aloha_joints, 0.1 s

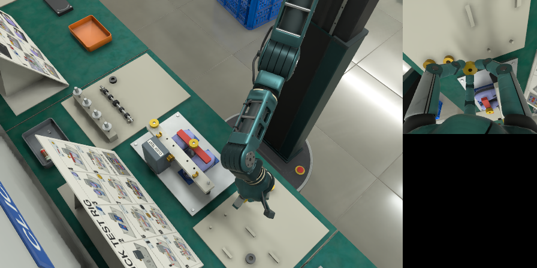R joints -25 29 51 33 -89 72, 456 227 68, 7 -8 -99, 63 -77 10, 23, tips 0 -19 152, 17 10 152, -17 10 152. Torso joints 838. Base. Camera 810 405 1051, -35 -37 -86, -76 65 3
[-0.441, 0.503, 0.896, 0.575, -1.562, 1.264, 0.15, 0.000, -0.019, 0.152, 0.017, 0.010, 0.152, -0.017, 0.010, 0.152, 0.838, 0.000, 0.000, 0.000]

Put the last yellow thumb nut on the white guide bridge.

[-0.431, 0.559, 0.819, 0.515, -1.690, 1.031, 0.05, 0.000, -0.005, 0.145, 0.000, 0.000, 0.142, 0.002, -0.002, 0.141, 0.838, 0.000, 0.000, 0.000]
